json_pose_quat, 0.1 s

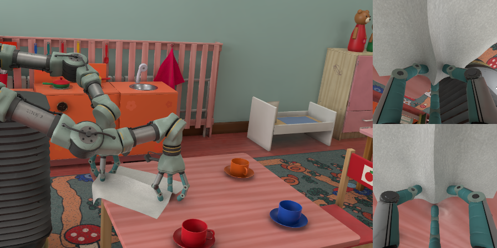R 645 -310 476, 4 -4 -100, 98 21 3, 54, tips 0 -38 147, 30 18 147, -28 16 147. L 461 -110 474, -2 2 -100, -31 -95 -1, 31, tips 0 24 145, 19 -11 145, -21 -12 146. Camera 160 -1449 1128, 40 87 -31, 92 -39 8
{"right": {"position": [0.645, -0.310, 0.476], "rotation": [0.025, 0.627, 0.778, -0.003], "gripper": 0.054, "thumb": [0.000, -0.038, 0.147], "index": [0.030, 0.018, 0.147], "middle": [-0.028, 0.016, 0.147]}, "left": {"position": [0.461, -0.110, 0.474], "rotation": [0.006, -0.988, 0.156, 0.013], "gripper": 0.031, "thumb": [0.000, 0.024, 0.145], "index": [0.019, -0.011, 0.145], "middle": [-0.021, -0.012, 0.146]}}

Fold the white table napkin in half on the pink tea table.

{"right": {"position": [0.640, -0.306, 0.471], "rotation": [0.026, 0.627, 0.778, -0.004], "gripper": 0.033, "thumb": [0.000, -0.026, 0.147], "index": [0.020, 0.012, 0.147], "middle": [-0.017, 0.010, 0.147]}, "left": {"position": [0.465, -0.113, 0.470], "rotation": [0.009, -0.988, 0.155, 0.014], "gripper": 0.005, "thumb": [0.000, 0.013, 0.141], "index": [0.006, -0.003, 0.139], "middle": [-0.006, -0.003, 0.139]}}
